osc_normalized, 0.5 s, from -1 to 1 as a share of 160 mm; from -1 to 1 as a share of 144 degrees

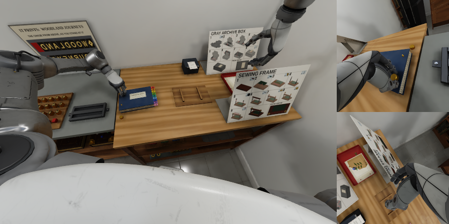R 666 -274 1236, 54 36 -76, -53 -55 -64, 60, tips 12 13 134, 25 88 135, 7 89 136, -11 89 131. L 588 416 935, 0 0 -100, 42 91 0, 16, tips 16 -34 134, 26 -67 136, 7 -64 135, -11 -45 65. Base. Head 9 57. Camera 126 12 1511, 53 9 -84, 16 -99 0

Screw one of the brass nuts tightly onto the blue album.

[-0.001, 0.003, 0.001, 0.000, 0.000, 0.000, -0.14, 0.000, 0.000, 0.000, 0.000, 0.000, 0.000, 0.000, 0.000, 0.000, 0.000, 0.000, 0.000, 0.003, -0.002, -0.012, 0.000, 0.000, -0.111, 0.97, -0.006, 0.045, 0.009, 0.006, -0.024, 0.003, 0.001, -0.017, 0.006, 0.000, 0.002, 0.000, 0.000, 0.000, 0.000, 0.000, 0.000]
